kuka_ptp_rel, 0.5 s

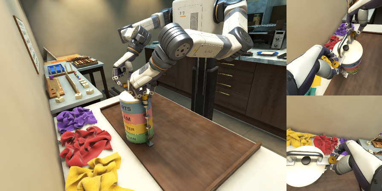R joints 78 11 -85 80 38 -85 109, 665 14 249, 16 23 -96, 83 -56 0, 18, tips 13 30 124, 24 64 125, 6 62 125, -9 40 59, -21 40 53. L joints 64 22 -35 49 76 -82 -33, 695 181 250, -21 -18 -96, -66 76 1, 20, tips 15 -30 124, 24 -64 125, 7 -65 125, -9 -40 60, -21 -40 54. Torso joints 799. Base. Camera 1019 557 488, -58 -69 -43, -73 68 -10

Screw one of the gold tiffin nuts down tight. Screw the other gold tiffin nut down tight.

R: PTP_REL {A1 0.36, A2 -1.45, A3 -0.38, A4 -1.47, A5 0.30, A6 -2.39, A7 3.65}
R: GRIP(3.2)
R: SET_ring({ring_x -0.5, ring_y 1.5, ring_z -2.1})
R: SET_little({little_x -0.4, little_y 1.0, little_z -0.7})
L: PTP_REL {A1 2.31, A2 -1.77, A3 -0.34, A4 -5.67, A5 1.25, A6 -2.42, A7 -6.98}
L: GRIP(4.5)
L: SET_ring({ring_x -0.5, ring_y -0.4, ring_z -1.4})
L: SET_little({little_x -0.5, little_y -1.6, little_z -2.8})
